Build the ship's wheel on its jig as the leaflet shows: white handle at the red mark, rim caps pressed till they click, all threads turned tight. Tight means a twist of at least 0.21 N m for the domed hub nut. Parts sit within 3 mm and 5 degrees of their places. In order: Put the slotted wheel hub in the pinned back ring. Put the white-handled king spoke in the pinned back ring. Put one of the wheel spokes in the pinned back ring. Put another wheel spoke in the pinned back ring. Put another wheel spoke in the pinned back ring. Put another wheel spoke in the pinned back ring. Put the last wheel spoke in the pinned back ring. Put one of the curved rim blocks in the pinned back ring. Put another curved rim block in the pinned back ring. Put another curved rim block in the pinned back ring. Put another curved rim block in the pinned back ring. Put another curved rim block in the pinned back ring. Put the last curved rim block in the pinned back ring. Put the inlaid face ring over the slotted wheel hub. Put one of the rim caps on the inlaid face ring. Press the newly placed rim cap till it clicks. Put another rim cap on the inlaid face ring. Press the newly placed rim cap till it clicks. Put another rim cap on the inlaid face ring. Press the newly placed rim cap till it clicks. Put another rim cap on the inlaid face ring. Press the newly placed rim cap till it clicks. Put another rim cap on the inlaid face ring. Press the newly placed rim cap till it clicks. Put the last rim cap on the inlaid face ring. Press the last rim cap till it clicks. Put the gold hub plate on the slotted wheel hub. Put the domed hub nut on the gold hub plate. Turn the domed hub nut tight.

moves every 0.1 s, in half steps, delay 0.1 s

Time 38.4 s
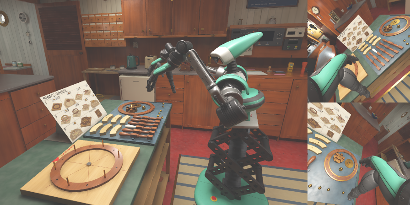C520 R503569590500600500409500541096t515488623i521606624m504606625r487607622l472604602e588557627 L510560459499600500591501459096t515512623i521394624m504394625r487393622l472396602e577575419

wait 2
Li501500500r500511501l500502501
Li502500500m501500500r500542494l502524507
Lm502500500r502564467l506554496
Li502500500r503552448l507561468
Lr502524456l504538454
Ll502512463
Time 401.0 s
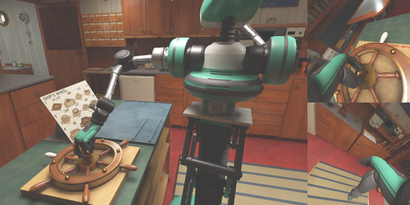C520 R636523593499600500542500591096t515488623i521606624m504606625r487607622l472604602e655521505 L426617419500600500576500565022t515472624i524435625m506435625r490457556l478459551e459531505

L500504500502576501500
L500504500502584501500
L500504500500586500500e493516431
L500504500500584500500
L500504500502584501500
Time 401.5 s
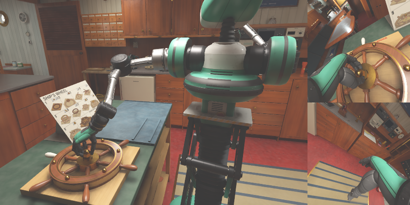C520 R637523593499600500542500591096t515488623i521606624m504606625r487607622l472604602e655521505 L426617419500600500600500505022t515472624i524435625m506435625r490457556l478459551e457536491

L501504498502584501500t499480494m500508498
L501502498502580501500
L503502499502552501500
hold
L500504500
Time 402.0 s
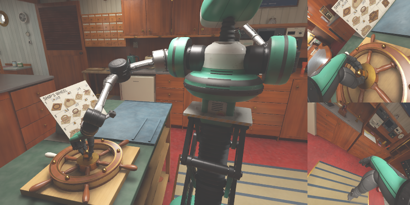C520 R636523593499600500542500591096t515488623i521606624m504606625r487607622l472604602e655521505 L426617419500600501581501442022t515472624i524435625m506435625r490457556l478459551e457540475

hold
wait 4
Lt500490497i499505498m500505498
Lt500499500i500501500m500501500
Lt500501500i500499500m500499500
Lt500501500i500498500m500498500
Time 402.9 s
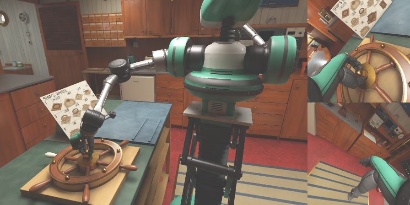C520 R636523593499600500542500591096t515488623i521606624m504606625r487607622l472604602e655521505 L426617419499600501581501441023t515473624i524435625m506435625r490457556l478459551e457540475

Lt500502500i500498500m500498500
Lt500502500i500497500m500497500
Lt500508500i500492500m500492500r500502503l500500502
L500498500t500512500i500487500m500487500r500503504l500501503
Lt500516500i500484500m500484500r500500505l501502506
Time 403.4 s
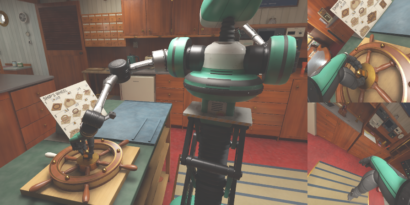C520 R636523593499600500542500591096t515488623i521606624m504606625r487607622l472604602e655521505 L426618419500600501581501441032t515477625i524430625m506430626r490458557l478459551e457540475

Lt500512500i500488500m500488500r500501503
Lr500500502l500500503
Lr500500502l500500502
Lr500500502l500500502
Lr500500502
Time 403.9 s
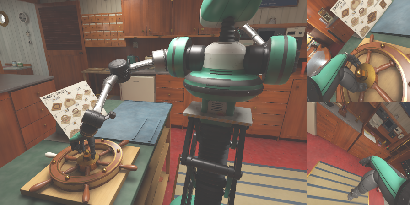C520 R636523593499600500542500591096t515488623i521606624m504606625r487607622l472604602e655521505 L426618419500600501581501441065t515493625i524413626m506413626r490459563l478460558e457540475

Lr500500502
Lr500500502l501500501
L500500500500510500500
L500502500500530500500
L501502498501532498500
L501500498501518498500
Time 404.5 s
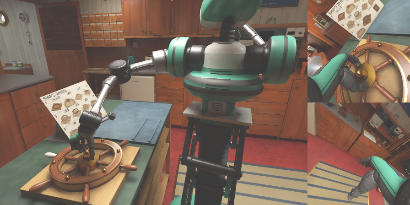C520 R636523593499600500542500591096t515488623i521606624m504606625r487607622l472604602e655521505 L426618419500600501572501431065t515493625i524413626m506413626r490459565l479461559e458540473

hold
hold
hold
hold
L493500506
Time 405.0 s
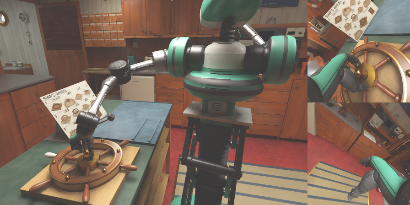C520 R636523593499600500542500591096t515488623i521606624m504606625r487607622l472604602e655521505 L426618419500600501569501427065t515493625i524413626m506413626r490459565l479461559e458541471

L482498519
L470498523
L464498514
L463498507
L464500510
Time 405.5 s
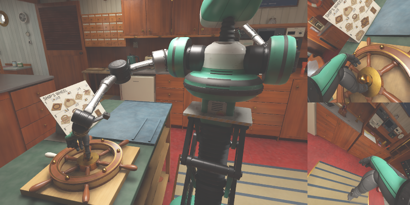C520 R636523593499600500542500591096t515488623i521606624m504606625r487607622l472604602e655521505 L420618422501600501569500428070t516498624i524413626m506413626r490459565l479461559e458540473

L472500517t500493500
L481500527t501491500
L491500533t503491501
L504500534t505492501
L517500528t507494501
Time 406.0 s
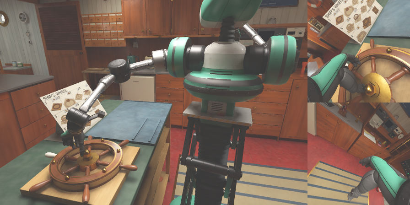C520 R636523593499600500542500591096t515488623i521606624m504606625r487607622l472604602e655521505 L414618427500600501568500427064t510492624i524413626m506413626r490459565l479461559e457540475

L527500519t507499500
L529500507t506502500
L530500494t504505500
L523500485t499505500
L518500477t497506500
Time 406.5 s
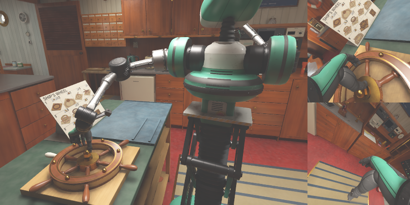C520 R636523593499600500542500591096t515488623i521606624m504606625r487607622l472604602e655521505 L421618430500600501569501427059t520488625i524413626m506413626r490459565l479461559e457539481

L508500469t495507500
L496500466t494507500
L486498471t493505499
L475498477t491502499
L467500491t491498499
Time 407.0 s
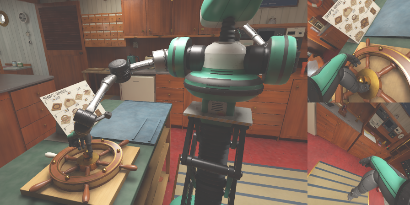C520 R637523593499600500542500591096t515488623i521606624m504606625r487607622l472604602e655521505 L421618423501600501569500428071t518499624i524413626m506413626r490459565l479461559e458540475

L466500504t494495500
L473500515t496494500
L482500525t500494501
L492500531t503494501
L504498529t504496501
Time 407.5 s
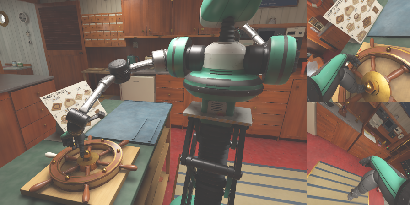C520 R636523593499600500542500591096t515488623i521606624m504606625r487607622l472604602e655521505 L415618426501600501569501427066t509494624i524413626m506413626r490459565l479461559e458540474

L516500525t506497500
L525500518t507499500
L529500507t508502500
L532500495t507505500
L528500483t505507500
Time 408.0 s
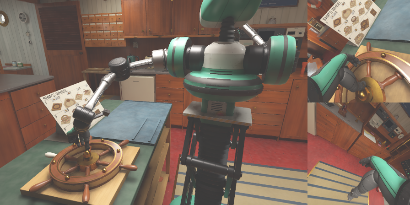C520 R636523593499600500542500591096t515488623i521606624m504606625r487607622l472604602e655521505 L419618431500600501569501427059t515487624i524413626m506413626r490459565l479461559e457538481

L521500474t502508500
L509500467t499508500
L496500466t496507500
L486500471t494505500
L476498478t492503500
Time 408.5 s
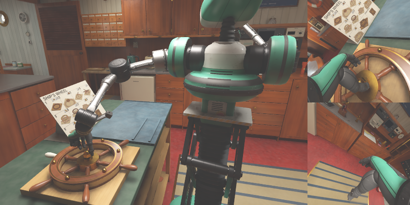C520 R637523593499600500542500591096t515488623i521606624m504606625r487607622l472604602e655521505 L422618425501600502569501428068t522496624i524413626m506413626r490459565l479461559e457539476

L477498487t491499500
L485500494t492495500
Lt494493500
Lt497491501
Lt499491501
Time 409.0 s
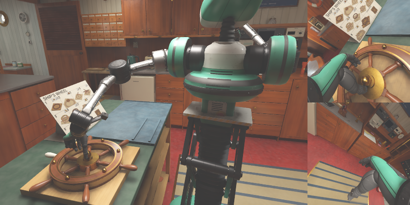C520 R636523593499600500542500591096t515488623i521606624m504606625r487607622l472604602e655521505 L419618422501600501569500428071t512499624i524413626m506413626r490459565l479461559e458540472

Lt500491501
L495498502t502492500
L484498509t503492500
L476500517t504492500
L480500524t505492500
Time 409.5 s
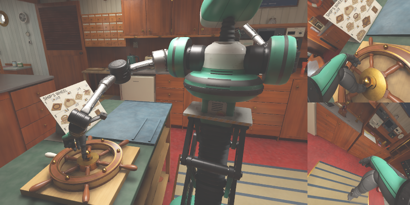C520 R636523593499600500542500591096t515488623i521606624m504606625r487607622l472604602e655521505 L417618423501600501569500428066t510494624i524413626m506413626r490459565l479461559e458540472

L491500529t506493500
L503498531t506496500
L513498528t506499501
L522500519t506502501
L527500508t502504501
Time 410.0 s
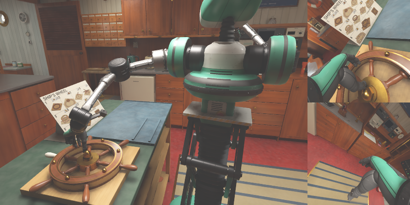C520 R636523593499600500542500591096t515488623i521606624m504606625r487607622l472604602e655521505 L416618430500600501569501427059t516487624i524413626m506413626r490459565l479461559e457539478

L529500498t499505500
L527500487500500500500t497506500
L520500476t496508499
L509500471t496506499
L498500467t495506499
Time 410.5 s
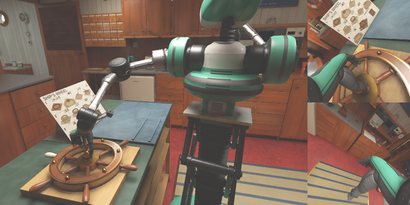C520 R636523593499600500542500591096t515488623i521606624m504606625r487607622l472604602e655521505 L423618428500600501569501428062t519491625i524413626m506413626r490459565l479461559e457539479

L486498469t493505499
L475498477
L468500488t492498500
L467500502t493496500
L471498514t496495500
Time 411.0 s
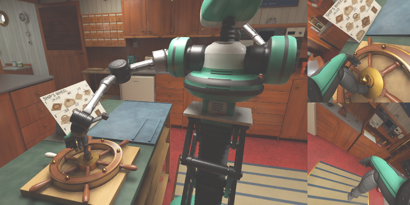C520 R636523593499600500542500591096t515488623i521606624m504606625r487607622l472604602e655521505 L418618422501600501569500428071t513499624i524413626m506413626r490459565l479461559e458540473

L478498524t499493501
L487498527t502492501
L498498532t505492501
L512500530t507494501
L521500523t508496501
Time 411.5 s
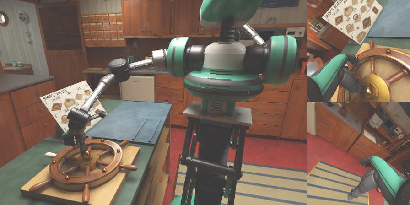C520 R636523593499600500542500591096t515488623i521606624m504606625r487607622l472604602e655521505 L415618428500600501569501427063t508491624i524413626m506413626r490459565l479461559e457539476

L528500511t508501501
L531500497t507504500
L528500487t505506500
L522500476t503507499
L510500469t500508499
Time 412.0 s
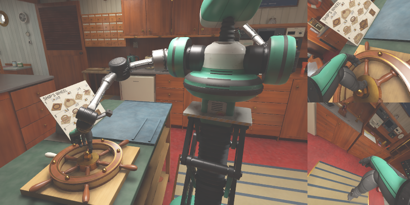C520 R636523593499600500542500591096t515488623i521606624m504606625r487607622l472604602e655521505 L422618429500600501569501427059t519487625i524413626m506413626r490459565l479461559e457538480

L499500465t497508499
L488500470t495507500
L477498476t493505500
L468498488t492501500
L465500501t492497500
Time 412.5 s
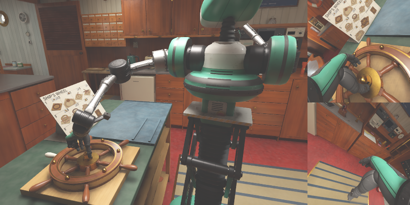C520 R637523593499600500542500591096t515488623i521606624m504606625r487607622l472604602e655521505 L420618422501600501569500428071t519500624i524413626m506413626r490459565l479461559e458540473

L469500514t493495500
L477500525t496494500
L488500532t500493501
L501500535t503493501
L514498529t504495501
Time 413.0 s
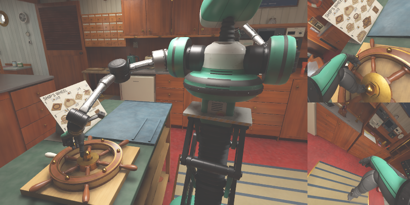C520 R636523593499600500542500591096t515488623i521606624m504606625r487607622l472604602e655521505 L414618427500600501569500427066t509494624i524413626m506413626r490459565l479461559e457539475

L524500522t506497500
L530500512t507500500
L533500498t506504500
L529500486t504506500
L520500476
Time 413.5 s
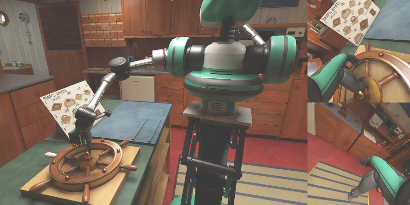C520 R636523593499600500542500591096t515488623i521606624m504606625r487607622l472604602e655521505 L421618430500600501569501427060t517488624i524413626m506413626r490459565l479461559e457538481

L510498468t499507500
L499498465t497507500
L486500469t495506500
L476500474t492505500
L470498482t490502500
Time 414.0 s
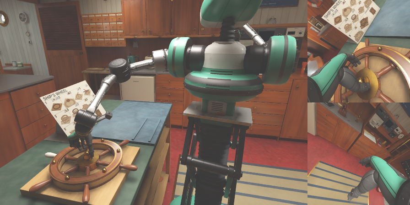C520 R637523593499600500542500591096t515488623i521606624m504606625r487607622l472604602e655521505 L422618423501600501569501428069t520497624i524413626m506413626r490459565l479461559e457539475

Lt493498500
Lt494495500
Lt500496500
Lt502496500
Lt504497500
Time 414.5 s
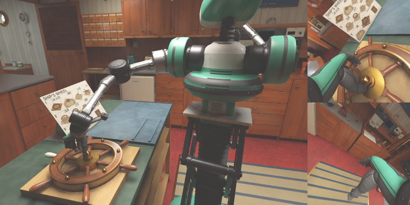C520 R636523593499600500542500591096t515488623i521606624m504606625r487607622l472604602e655521505 L419618422500600501569500428068t512496624i524413626m506413626r490459565l479461559e458540472

L498500499t504497500
L490500505t504497500
L478500513
L476498523t503495501
L482498530
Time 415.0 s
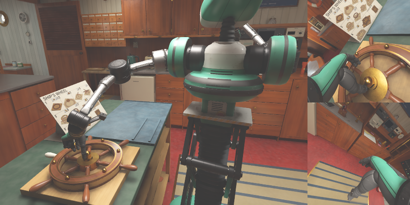C520 R636523593499600500542500591096t515488623i521606624m504606625r487607622l472604602e655521505 L416618423500600501569500427070t514498624i524413626m506413626r490459565l479461559e458540472

L493500536t504490501
L504500540t506486501
L515500538t510483501
L523500535t515482502
L531500525t520481502
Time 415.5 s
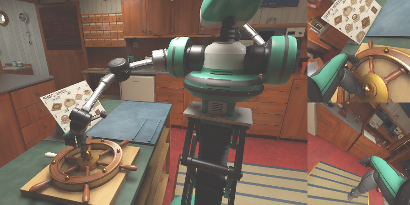C520 R636522592500600500542500591096t515488623i521606624m504606625r487607622l472604602e655521505 L417618427500600500568500427073t499501622i524413626m506413626r490459565l479461559e457539477

L535500516t526480502
L533500502t531480502
L530500494t535481502
L523500485t538485502
L517500479t538489501
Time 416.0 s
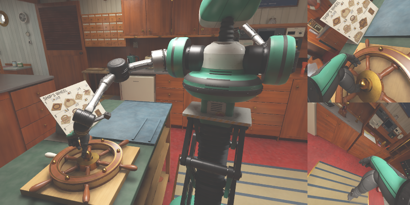C520 R635522592500600500542500591096t515488623i521606624m504606625r487607622l472604602e655521505 L421618425500600500567500425058t496486621i524413626m506413626r490459565l479461559e457539477

L524500477t536494500
L537502478t531498500
L535504488t529502499e504514491
L518500498t518503499
Lt492510502
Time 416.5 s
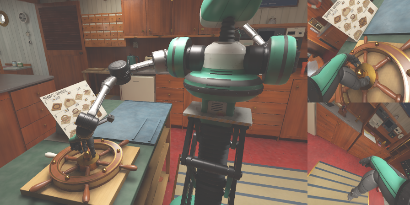C520 R637523593499600500542500591096t515488623i521606624m504606625r487607622l472604602e655521505 L426619419500600501568501427053t534481623i524413626m506413626r490459565l479461559e458541471

Lt485511502
Lt484509502
Lt488505500
L501500498
L501500498
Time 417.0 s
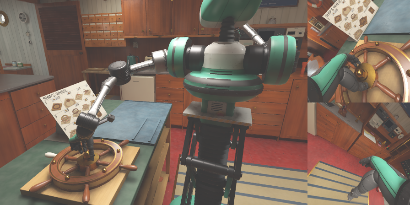C520 R636523593499600500542500591096t515488623i521606624m504606625r487607622l472604602e655521505 L426619419500600501569501427065t517493625i524413626m506413626r490459565l479461559e458541471

L501500498
hold
hold
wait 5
L501498503
hold
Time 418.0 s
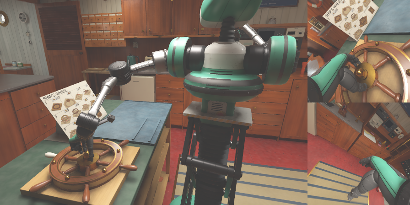C520 R636523593499600500542500591096t515488623i521606624m504606625r487607622l472604602e655521505 L426619418500600501569501428065t515494625i524413626m506413626r490459565l479461559e458541471

hold
L500500500
hold
L500500500500496500500t500497500i500502500m500503500
L500500500500480500500t500492500i500508500m500508500
L500500500500462500500t500488500i500511500m500512500
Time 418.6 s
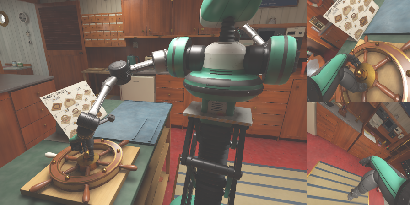C520 R636523593499600500542500591096t515488623i521606624m504606625r487607622l472604602e655521505 L426619419500600501571501429063t515492625i524414626m506415626r490459565l479461559e458541471

L500498500500444500500t500499500i500503500m500501500
L500498500500432500500t500494500i500502500m500503499
L499500502500428500500t499500500i500503500m500503500
L499500502498428499500t500496500i500505500
L500500500498438499500t500499500i500501500m500501500
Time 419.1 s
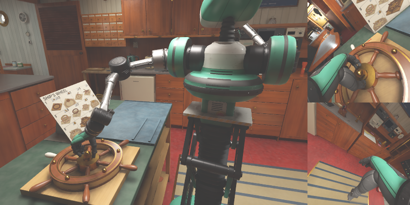C520 R636523593499600500542500591096t515488623i521606624m504606625r487607622l472604602e655521505 L426619419500600501598500478045t515484625i524423626m506424625r490459565l479461559e457538482

L500500500498452499500t501490498i499505499m500504498r500500499l500500499
L500500500500474500500t500498500i500501500m500501500r500501501l500501500
Lt500496500i500503500m500503500r500501500
Lt500502501i500499501m500499501r500500501l500500501
Lt500501500
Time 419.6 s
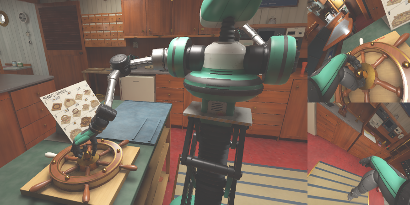C520 R636523593499600500542500591096t515488623i521606624m504606625r487607622l472604602e655521505 L426619419500600501600500508037t515479624i524427625m506427625r490460566l479461559e457535490

Lt500498500i500503500m500503500
Lt500495500i500507499m500505500
Li500507499m500505500
Lt500495500i500506500m500505500
Lt500495500i500504500m500505500
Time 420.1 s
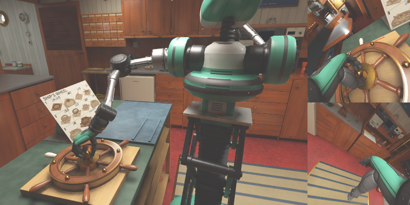C520 R636523593499600500542500591096t515488623i521606624m504606625r487607622l472604602e655521505 L426619419500600501600500507028t515475625i523433625m506431625r490460566l479461560e457536490

Lt500501500i500504500m500505500
Lt500498500i500501500m500501500
Lt501486496i499506498m500506497r500500498l500500498
Lt502473491i498512496m500511495r500500497
Lt503466487i498516495m499515493l501500497
Li498515495m499516493r500500497
Li498516495m499517493r500500497l501499497
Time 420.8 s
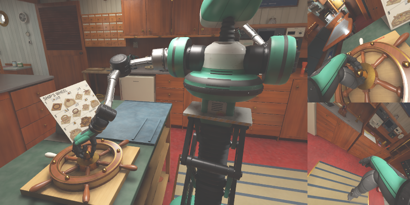C520 R636523593499600500542500591096t515488623i521606624m504606625r487607622l472604602e655521505 L426619419500600501600500507023t515473624i523436625m506434626r490460564l479461558e457536490

hold
Lr500500497l500500498
Ll500500498
hold
Lr500499497l500499498
L500500500500502500500
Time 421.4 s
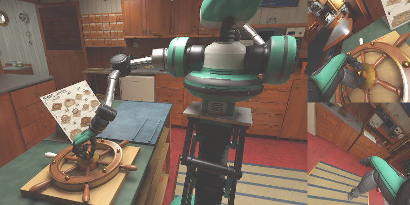C520 R636523593499600500542500591096t515488623i521606624m504606625r487607622l472604602e655521505 L426619419500600501600500507023t515473624i524436625m505434626r490460559l479460554e457536490

L500498500500512500500
L500498500500524500500r500499499l500499498
L500500500500538500500
L499500502501548498500
L501498503501554498500t499468488i498517494r499499499
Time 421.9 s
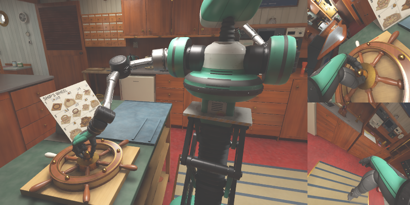C520 R636523593499600500542500591096t515488623i521606624m504606625r487607622l472604602e655521505 L426619418499600501599501487022t519472624i524435626m505435625r490458557l478458551e456537486

L501500503500556500500
L500498500500554500500t497469487m501512494
L500498500500550500500
L498498499500532500500t493470487m501513494r500499500
hold
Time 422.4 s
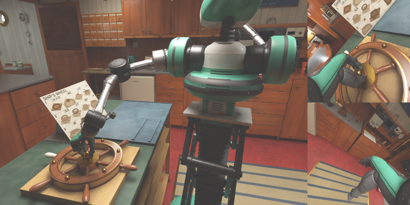C520 R636523593499600500542500591096t515488623i521606624m504606625r487607622l472604602e655521505 L426619419500600501583500444017t523470624i524438625m505437624r490457556l478458551e457539476

L500498500t489472488
hold
L500498500500502500500
L500498500500508500500t487471488i497514495
L500498500500516500500
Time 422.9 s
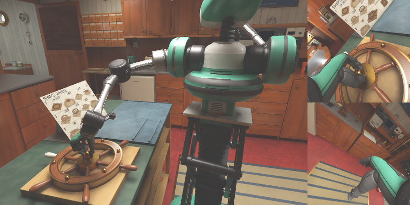C520 R636523593499600500542500591096t515488623i521606624m504606625r487607622l472604602e655521505 L426619419500600500581500442017t523470624i524438625m506437625r490457556l478458551e457540475

L500500500500522500500
L501500498501524498500t485471487m500513494
L501500498501518498500
Lt483471487
hold
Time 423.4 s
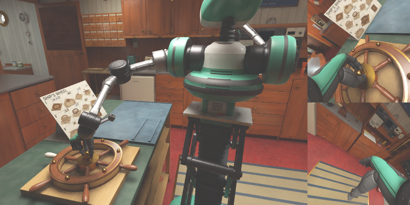C520 R636523593499600500542500591096t515488623i521606624m504606625r487607622l472604602e655521505 L426619419500600501572500431017t524469624i523438625m505437625r490457556l478458551e458541472

hold
Lt494486496i499507498m501507498
L499498497t501500500i500501500m500501500
Lt500501500i500499500m500499500
Lt499502500i500498500m500498500
Lt498502500i500498500m500497500
Lt498502500i500498500m500497500
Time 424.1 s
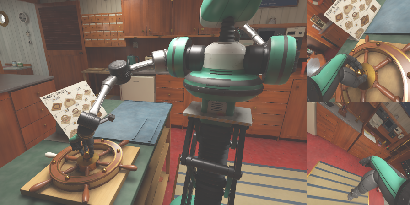C520 R636523593499600500542500591096t515488623i521606624m504606625r487607622l472604602e655521505 L426619419500600501571500430022t526472624i524435625m504435625r490457556l478458551e458541472

Lt494509500i500492500m500490500r500502503l500501503
Lt491511500i500491500m501491500r500501503
Lt492508500i500493500m501494500r500502507l501502506
Lt495502500m501498500r500500504l501501503
Lm501500500r500500504
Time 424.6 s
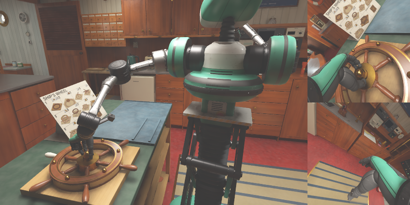C520 R636523593499600500542500591096t515488623i521606624m504606625r487607622l472604602e655521505 L426619419500600501571500430042t517482624i524426626m505426625r490459561l478460555e458541472

Lr500500502l500500502
Lr500500502
Lr500500502
Ll500500502
L500486504t499506500i500494500m500494500r500501501
L503458510t499510500i500490500m500490500r500501501l501500501
L509444531500504500500
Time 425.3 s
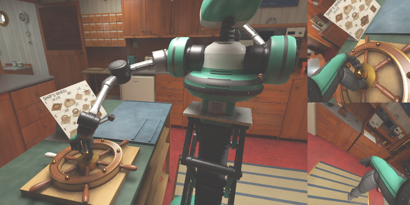C520 R636523593499600500542500591096t515488623i521606624m504606625r487607622l472604602e655521505 L426618419500600501571500430043t515482624i524424626m506424625r490459565l478461559e458540472

L517450567500512500500t500505500
L524466599500524500500
L528478616500534500500
L530486623503540499500
L529488625503546499500
